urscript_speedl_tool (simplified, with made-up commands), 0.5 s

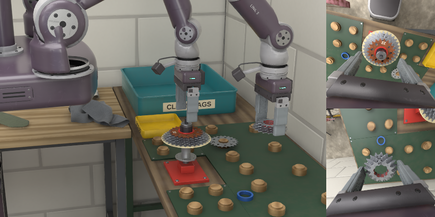R 266 466 1219, 0 100 0, -29 0 96, 84. L 65 485 1366, -1 100 0, -25 0 97, 94. Base. Camera 670, 0 33 94, 100 0 0

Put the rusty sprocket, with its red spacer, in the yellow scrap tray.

right: speedl(in_tool([0.000, 0.000, 0.000, 0.00, 0.00, 0.00]), a=5)
right: rq_move(60)
left: speedl(in_tool([-0.002, 0.003, 0.085, -0.02, -0.02, 0.00]), a=5)
left: rq_move(0)
set_base([0.000, 0.000, 0.000])
